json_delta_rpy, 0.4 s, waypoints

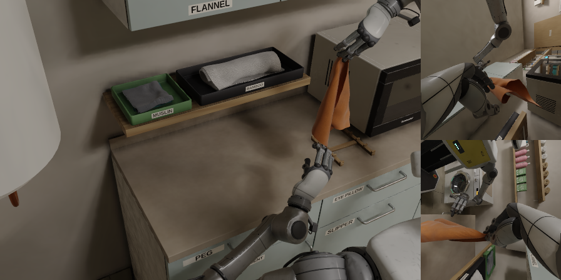R 647 -61 462, 38 52 -76, -82 58 -1, 0, tips 18 48 133, 27 54 136, 8 53 137, -12 51 132. L 549 29 191, 95 -31 5, 22 53 -82, 39, tips 14 -23 134, 25 -79 135, 6 -78 135, -12 -79 131. Base. Camera -330 543 996, 78 -18 -61, -23 -97 -1

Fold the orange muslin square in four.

{"right": {"position": {"x": -15.0, "y": -2.7, "z": 16.0}, "rotation": {"roll": -0.4, "pitch": 0.1, "yaw": 3.3}, "thumb": {"thumb_x": 4.8, "thumb_y": 35.8, "thumb_z": -21.4}, "index": {"index_x": -8.9, "index_y": -24.8, "index_z": -12.5}, "middle": {"middle_x": -2.7, "middle_y": -13.9, "middle_z": -8.6}, "ring": {"ring_x": 0.0, "ring_y": 0.1, "ring_z": 0.1}}, "left": {"position": {"x": -11.7, "y": -28.1, "z": 0.0}, "rotation": {"roll": -8.9, "pitch": -8.9, "yaw": -1.9}, "grip": 0.39, "thumb": {"thumb_x": -0.4, "thumb_y": 0.4, "thumb_z": -0.9}, "ring": {"ring_x": 0.0, "ring_y": 0.2, "ring_z": 0.3}}, "base": {"forward": 0.6, "left": 0.0, "turn_left": 0.0}}
